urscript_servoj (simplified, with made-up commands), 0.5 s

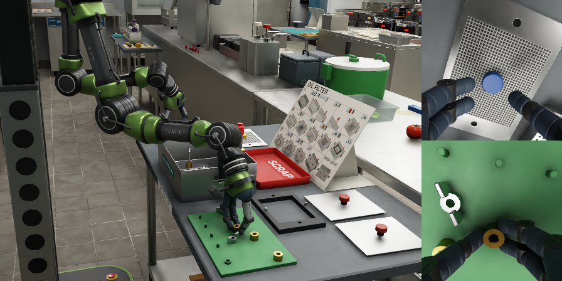R joints 47 11 84 -20 -60 -149, 412 -624 28, 0 -1 -100, -27 96 -1, 14, tips 0 -16 146, 12 16 147, -12 15 147. L joints -28 -11 115 -30 -77 -132, 421 101 62, 0 0 -100, 94 35 0, 35, tips 0 26 145, 12 -26 146, -12 -25 146. Torso joints 724. Base. Camera -6 -1649 650, 30 90 -33, 95 -31 2
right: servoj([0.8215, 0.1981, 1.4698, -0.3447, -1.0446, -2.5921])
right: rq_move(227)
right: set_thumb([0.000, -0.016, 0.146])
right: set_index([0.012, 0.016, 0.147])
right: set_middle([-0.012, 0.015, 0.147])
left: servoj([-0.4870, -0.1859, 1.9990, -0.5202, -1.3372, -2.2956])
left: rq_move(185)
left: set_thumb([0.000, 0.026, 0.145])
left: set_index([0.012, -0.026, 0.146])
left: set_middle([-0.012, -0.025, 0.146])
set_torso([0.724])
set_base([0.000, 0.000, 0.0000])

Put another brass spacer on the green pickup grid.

right: servoj([0.8002, 0.1399, 1.6386, -0.3365, -1.1599, -2.6127])
right: rq_move(255)
right: set_thumb([0.000, -0.004, 0.142])
right: set_index([0.012, 0.007, 0.143])
right: set_middle([-0.012, 0.007, 0.144])
left: servoj([-0.4864, -0.1873, 2.0011, -0.5197, -1.3371, -2.2962])
left: rq_move(184)
left: set_middle([-0.012, -0.026, 0.146])
set_base([0.000, 0.000, 0.0004])
